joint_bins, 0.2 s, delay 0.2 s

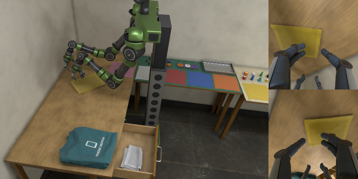R joints -3 32 79 25 -84 151, 666 -132 926, -15 6 -99, -78 -62 8, 42, tips 0 -30 146, 12 29 147, -12 29 147. L joints -29 21 96 -29 -94 -119, 573 -7 925, 2 -15 -99, 80 60 -8, 42, tips 0 30 146, 12 -29 147, -12 -29 147. Torso joints 628. Base. Camera 54 1484 2113, 1 -76 -65, -100 -5 5

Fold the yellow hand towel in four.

128 128 128 128 128 128 84 128 128 128 128 128 128 128 128 128 128 128 128 128 128 128 84 128 128 128 128 128 128 128 128 128 114 128 128 128
